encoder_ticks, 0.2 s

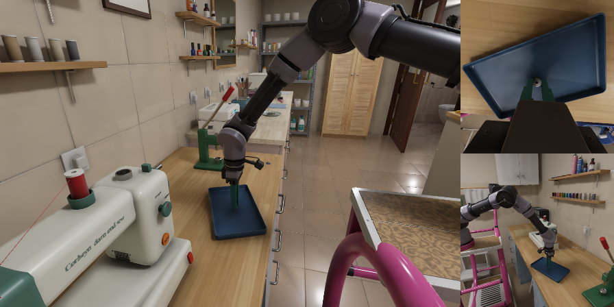R joints -57 63 17 85 -37 42 -15, 468 503 34, 0 -1 -100, 100 0 0, 18. Camera -200 332 499, 89 25 -37, 26 -97 -2
1401,2770,2236,3012,1632,2523,1877,18

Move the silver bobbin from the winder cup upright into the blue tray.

1399,2778,2234,3008,1632,2515,1882,12
